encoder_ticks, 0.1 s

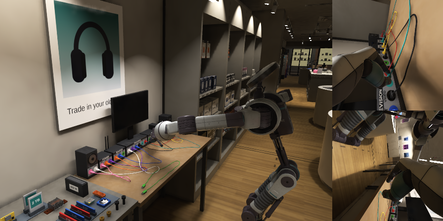R joints 98 104 -101 129 149 -47 -151, 418 -342 137, 60 44 -66, -50 86 11, 16, tips 21 33 153, 23 84 155, 9 54 92. L joints 108 40 -112 75 -13 8 46, 956 172 72, 76 -2 -65, -7 99 -12, 2, tips 18 -41 153, 24 -72 156, 9 -56 79. Torso joints 486. Base. Camera -138 1760 835, 49 -84 -24, -86 -50 1
3160,3235,900,3512,3739,1513,330,16,21,33,153,23,84,155,9,54,92,3280,2504,769,2903,1899,2141,2570,2,18,-41,153,24,-72,156,9,-56,79,486,0,0,2048

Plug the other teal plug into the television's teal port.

3160,3236,899,3512,3740,1513,328,16,21,32,153,23,84,155,9,54,93,3241,2479,816,2827,1893,2201,2542,0,22,-60,148,27,-52,149,9,-55,79,487,0,0,2048
